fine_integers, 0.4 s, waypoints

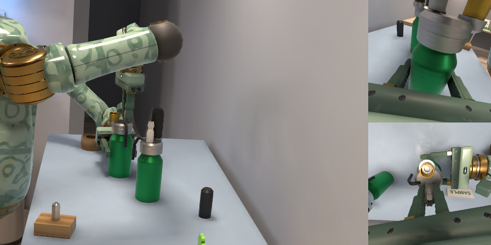R 455 -21 1045, 1 0 -100, 21 98 0, 17. L 439 -24 930, -33 -92 -19, -94 34 0, 66. Base. Camera -435 -1422 1457, 60 76 -25, 80 -60 9
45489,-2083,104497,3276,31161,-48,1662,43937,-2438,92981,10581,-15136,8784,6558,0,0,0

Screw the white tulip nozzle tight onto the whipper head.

45612,-1985,104441,16545,26602,50,1187,43919,-2502,92929,11237,-14802,9323,5482,-2,-3,1
